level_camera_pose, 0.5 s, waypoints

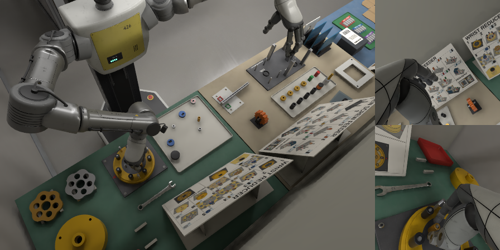R -148 969 330, 0 100 0, -32 0 -95, 9, tips 16 33 134, 16 68 136, 7 48 71, -11 45 64. L 334 620 656, 0 100 0, -60 0 80, 104, tips 9 10 133, 25 -112 135, 7 -113 135, -11 -113 131. Base. Camera 1025, 4 88 46, 100 -4 0
R463742332500600500468500405009t500500500i500500500m500500500r500500500 L584655414500600500440500580104t500500500i500500500m500500500r500500500 B500500500

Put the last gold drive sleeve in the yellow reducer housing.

R469728338500600500472500404012t500497500i500503499m499499508r500499506 L583655414
